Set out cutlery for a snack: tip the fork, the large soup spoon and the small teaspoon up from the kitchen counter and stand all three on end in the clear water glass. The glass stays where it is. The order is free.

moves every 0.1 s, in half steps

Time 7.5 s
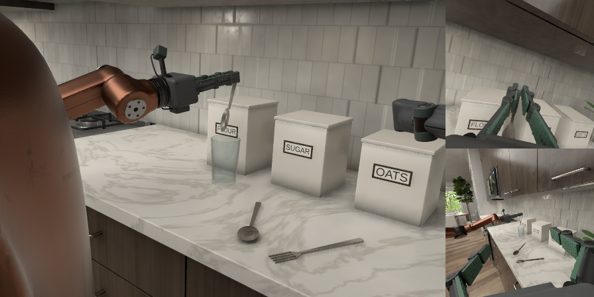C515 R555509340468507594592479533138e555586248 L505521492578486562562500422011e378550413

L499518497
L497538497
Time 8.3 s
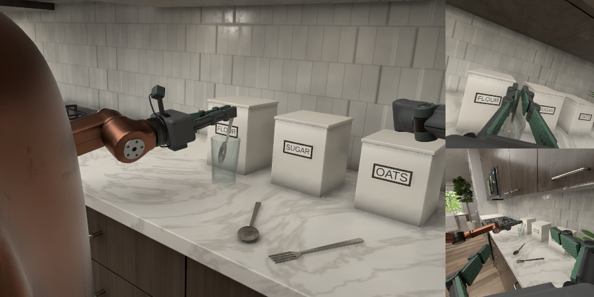C515 R555509339468507594592479533138e555586248 L504543491578486561562500422011e378563406

L499552497
L498540499
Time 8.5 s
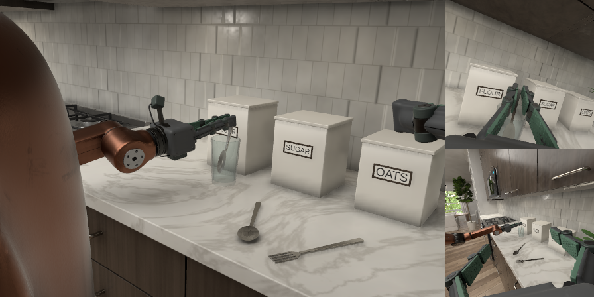C515 R555509340468507594592479533138e555586248 L504548490578486561562500422011e379565405

L498528499
L498520499
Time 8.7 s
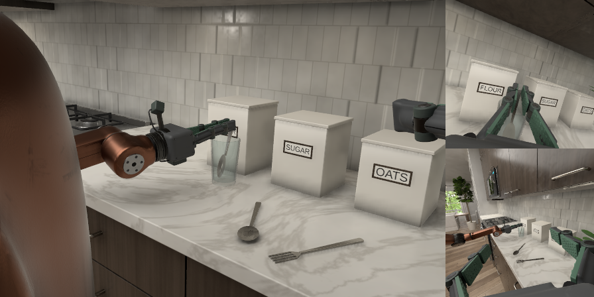C515 R555509340468507594592479533138e555586248 L504550490578486561562500422011e378566404

hold
L501504498
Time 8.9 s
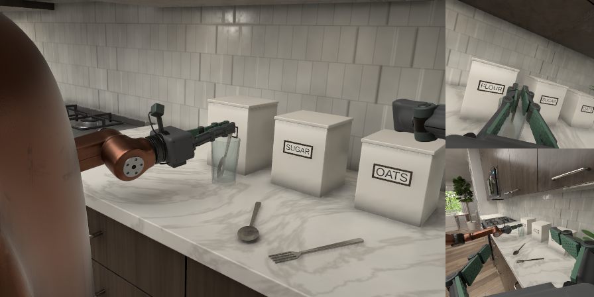C515 R555509340468507594592479533138e555586248 L504551490578486561562500422011e378566404

L501500498
hold
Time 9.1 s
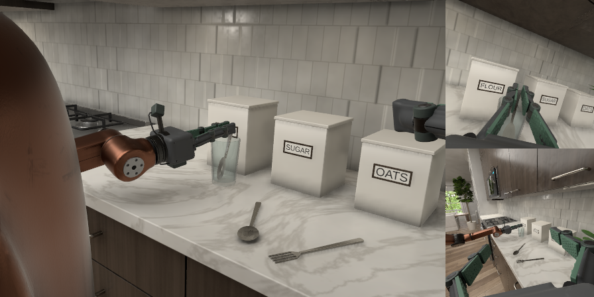C515 R555509339468507594592479533138e555586248 L504552490578486561562500422011e378566404

hold
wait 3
L500496500
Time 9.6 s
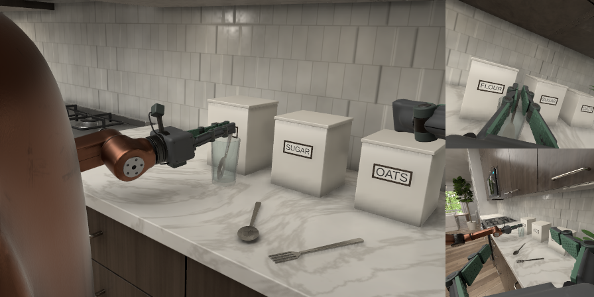C515 R555509340468507594592479533138e555586248 L504551490578486561562500422011e379566404

hold
hold
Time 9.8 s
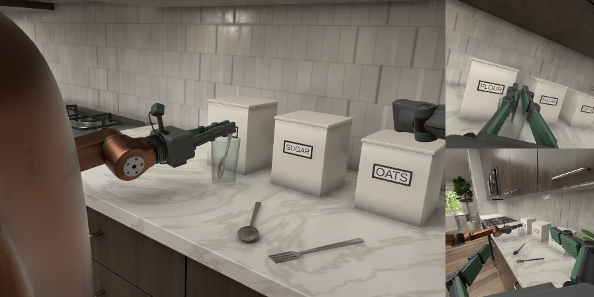C515 R555509340468507594592479533138e555586248 L504551490578486561562500422011e379566404

hold
L498500499503500499512
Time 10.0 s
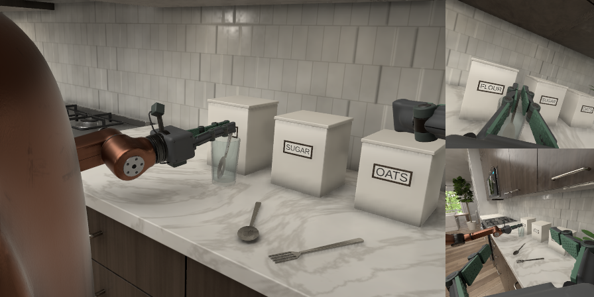C515 R555509340468507594592479533138e555586248 L504551490578486561562500422011e379566404

hold
L498502499500500500500
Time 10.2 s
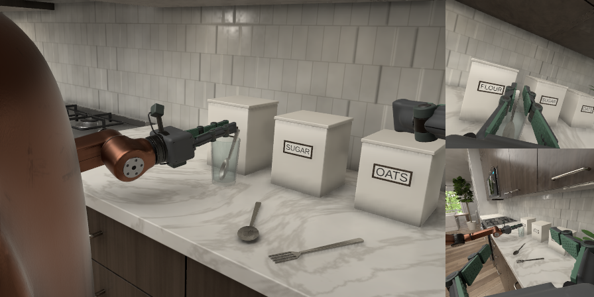C515 R555509340468507594592479533138e555586248 L504551490578485561562501422022e378566404

hold
L499498497
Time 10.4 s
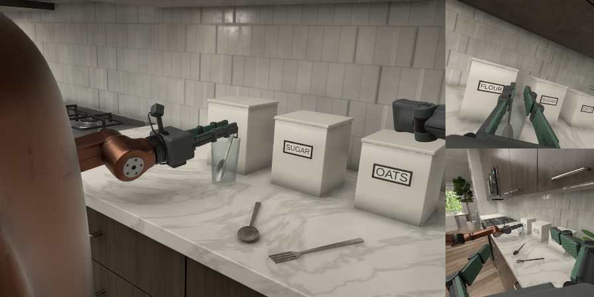C515 R555509340468507594592479533138e555586248 L504551490578486561562500422023e378566404

L493494495
L487490489497498501500
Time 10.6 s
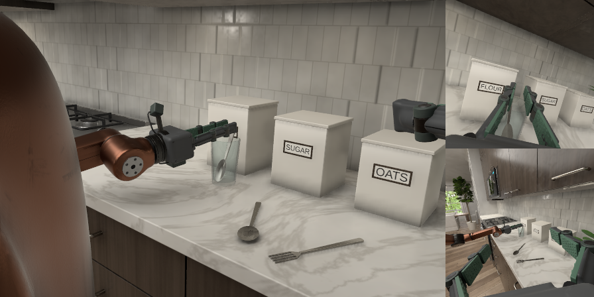C515 R555509340468507594592479533138e555586248 L503551490578486561562500422023e378567404

L476482480491496507500
L467476470483492511513
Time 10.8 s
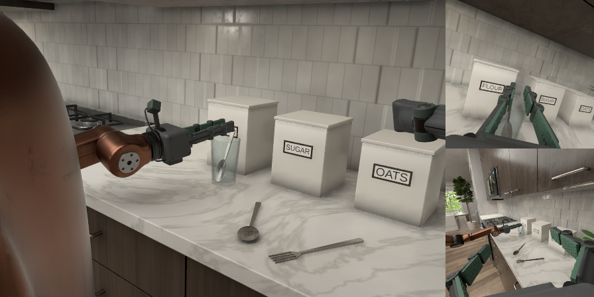C515 R555509340468507594592479533138e555586248 L501549488577490563563499423023e377568402

L455466461475488516500
L453468454469484520500
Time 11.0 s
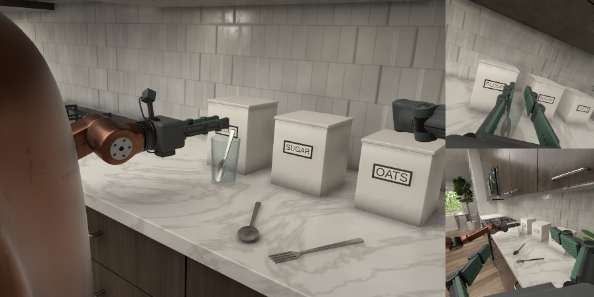C515 R555509340468507594592479533138e555586248 L497546484575499566566496425030e376573399

L468472445466482521500
L491484434465480523500
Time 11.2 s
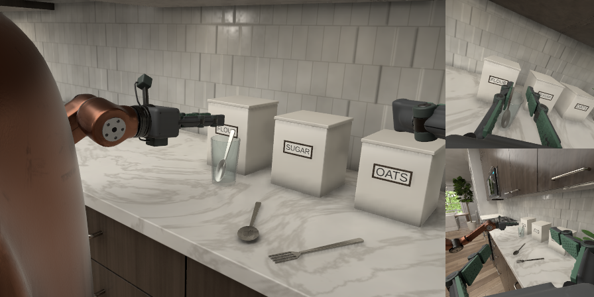C515 R555508339468507594592479533138e555586248 L494544479571512570571493430036e378576397

L520500433465480523500
L540510436465480523500
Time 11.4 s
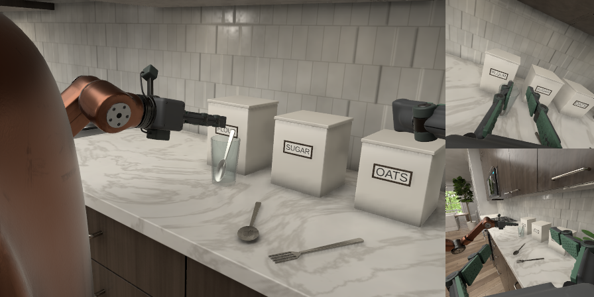C515 R555509339468507594592479533138e555586248 L496544473565524572576490435036e384578397

L553522441463480522500
L556528444463482522500e604466530
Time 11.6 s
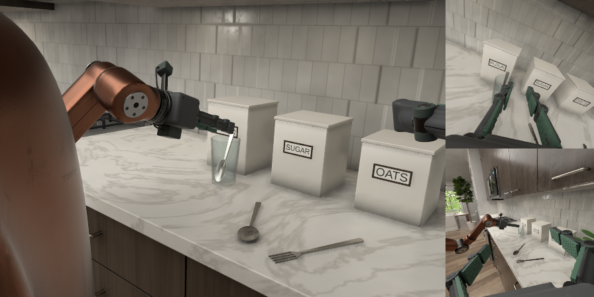C515 R555509340468507594592479533138e555586248 L500546469560533573579489440036e394576399

L557534447463482524500e592446540
L556540451463482524500e578426547
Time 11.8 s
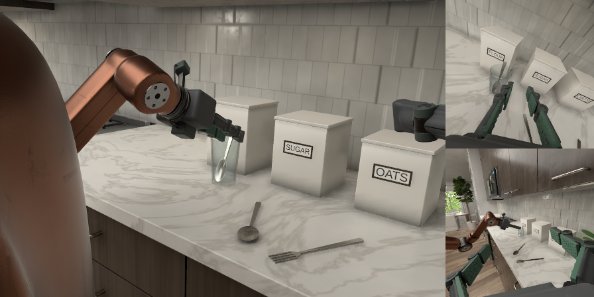C515 R555509339468507594592479533138e555586248 L505549464554545571583488445036e402573402

L554544455463482524500e572416547
L551548458463482522500e570416540
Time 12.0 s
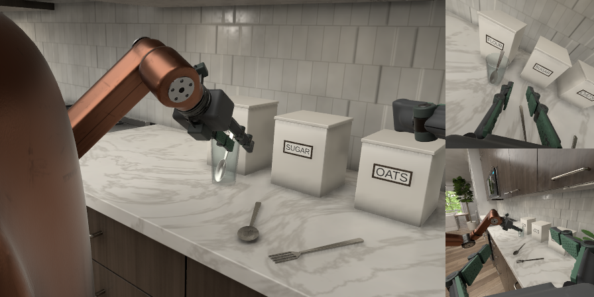C515 R555509339468507594592479533138e555586248 L512554459544560567588488453036e409565406

L548554461463482522500e571420532
L545558462463482522500e570424523
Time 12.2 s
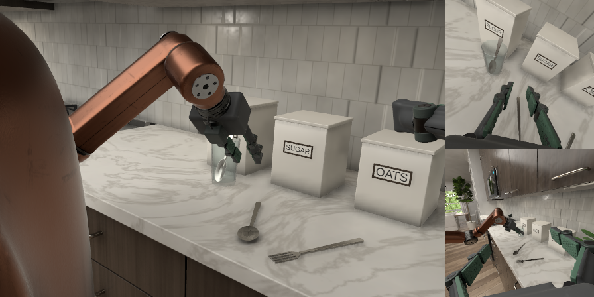C515 R555509339468507594592479533138e555586248 L516559456535570562591490460036e415558410

L538564468463482524500e567428515
L532568472463484522500e563434509
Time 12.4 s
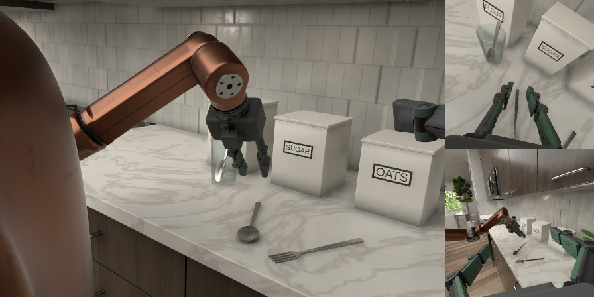C515 R555509339468507594592479533138e555586248 L520565453526579556594492467036e422551411

L521566478463484522500e558438505
L513560484466484521500e552442503
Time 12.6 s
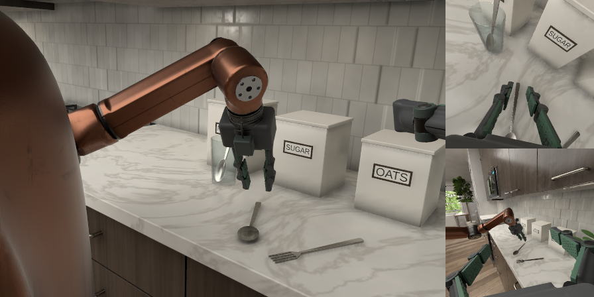C515 R555509339468507594592479533138e555586248 L522571451517586547596496473036e427546412

L505546491471486519500e542446503
L501532496478488513500e532456502
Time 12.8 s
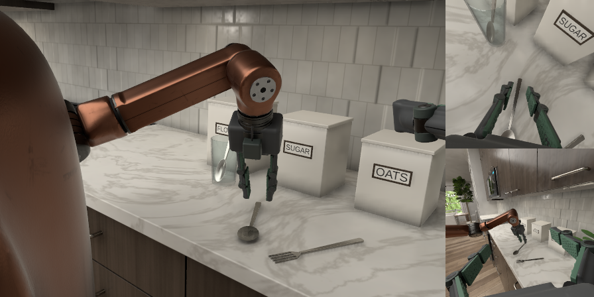C515 R555509339468507594592479533138e555586248 L522576450510591540597499477036e432540412

L500516500486494508500e514474501
hold
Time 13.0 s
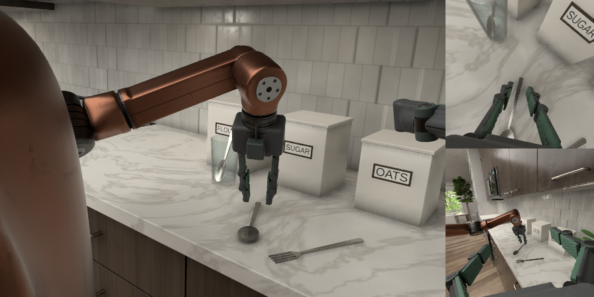C515 R555509340468507594592479533138e555586248 L522577450508592537598500479036e434537412

hold
hold
hold
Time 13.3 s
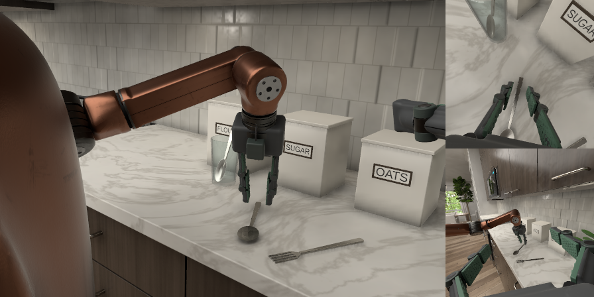C515 R555509340468507594592479533138e555586248 L522577450507593537598500479036e434537412

L500512500500500500485e495496502
L503524499e492494503
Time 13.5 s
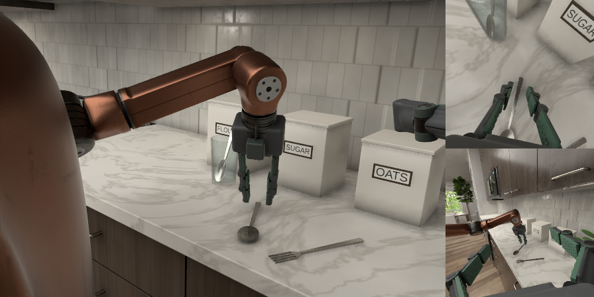C515 R555509339468507594592479533138e555586248 L522577450508593537598500479036e434537412

L502528501500502500500e492496503
L500520500
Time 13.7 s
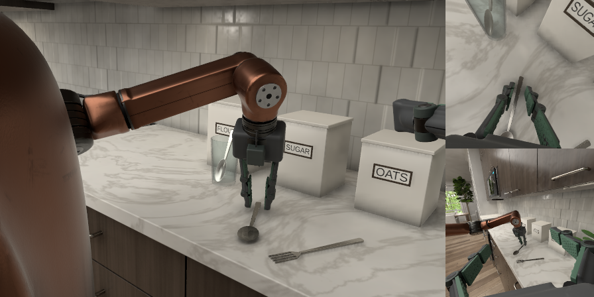C515 R555509339468507594592479533138e555586248 L523580450508593537598500479024e433536413

hold
L499504497500500500479
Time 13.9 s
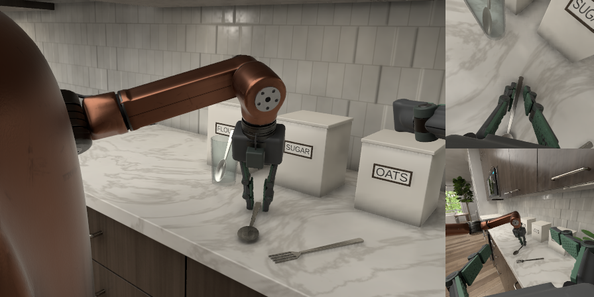C515 R555509339468507594592479533138e555586248 L522581450508593537598500478021e433536413

L501506498
hold
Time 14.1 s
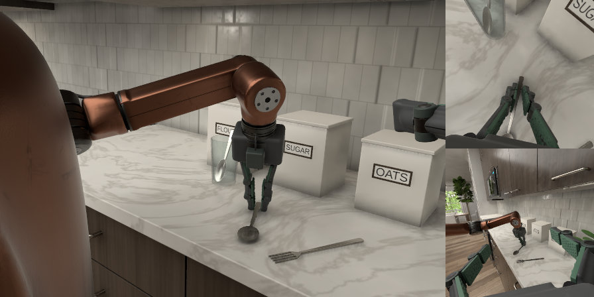C515 R555509339468507594592479533138e555586248 L523581450508593537598500478011e433536413

hold
L498500499
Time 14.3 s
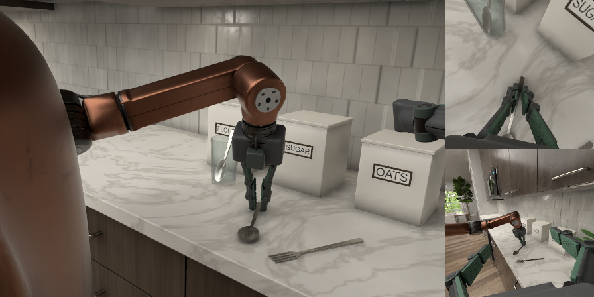C515 R555509339468507594592479533138e555586248 L523581450508593537598500478010e433536413

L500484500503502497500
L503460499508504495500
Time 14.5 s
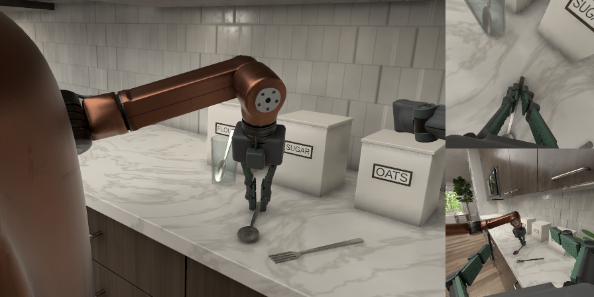C515 R555509340468507594592479533138e555586248 L523581450508592537598500478010e432536413

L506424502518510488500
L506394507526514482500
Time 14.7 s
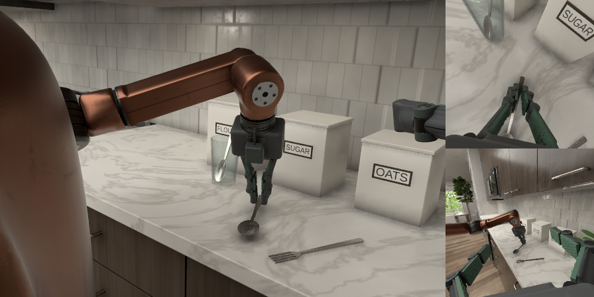C515 R555509340468507594592479533138e555586248 L523575450512590541597498476010e431535414

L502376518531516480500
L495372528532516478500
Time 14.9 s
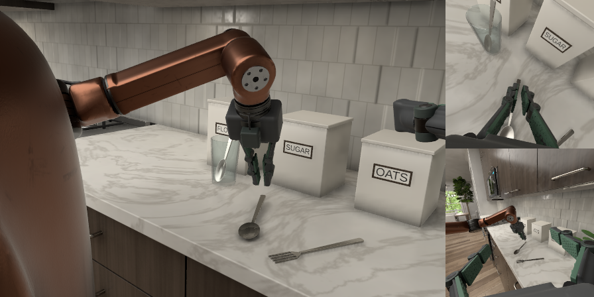C515 R555509339468507594592479533138e555586248 L524564451520585549595495470011e426532416

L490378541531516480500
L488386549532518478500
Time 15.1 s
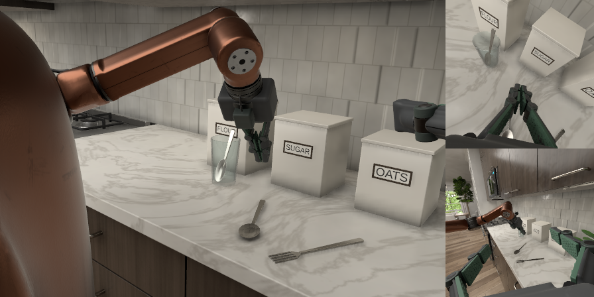C515 R555509339468507594592479533138e555586248 L523556454526580555594492466002e421528418

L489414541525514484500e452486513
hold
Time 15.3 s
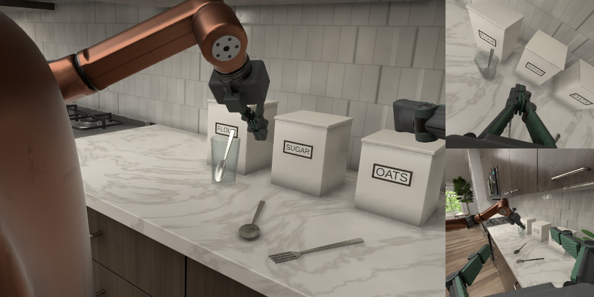C515 R555509339468507594592479533138e555586248 L522543459535570561591490459000e416526420

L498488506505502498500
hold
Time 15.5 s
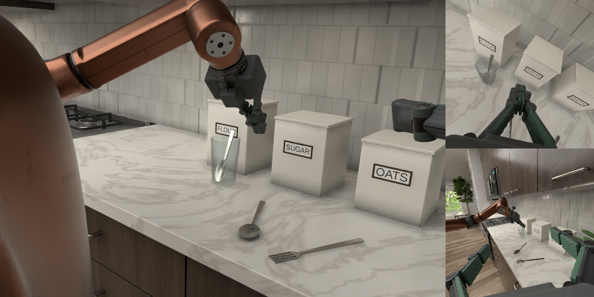C515 R555509340468507594592479533138e555586248 L521542460537569562590490458000e415526420

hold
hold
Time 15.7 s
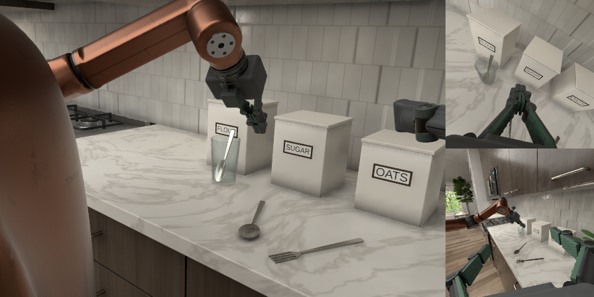C515 R555509339468507594592479533138e555586248 L521542460537569563590490458000e415526420

L504512491494498504536
L507528481488496508500
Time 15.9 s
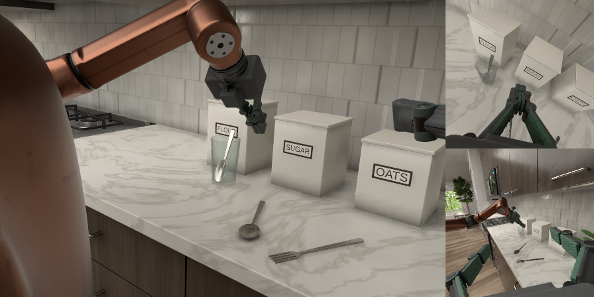C515 R555508339468507594592479533138e555586248 L521542460537569563590490458000e415526420

L510552474480492512500
L510576474476488517500
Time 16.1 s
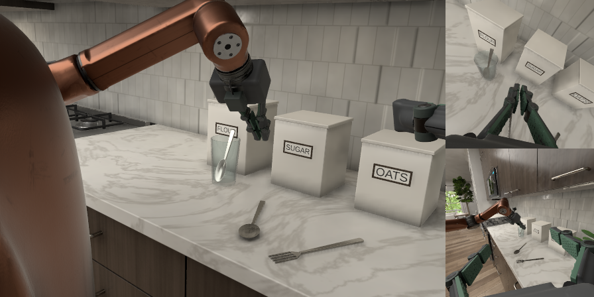C515 R555509339468507594592479533138e555586248 L522546457533574559592491461009e419527419

L509600476474488518500
L509614478473488520500
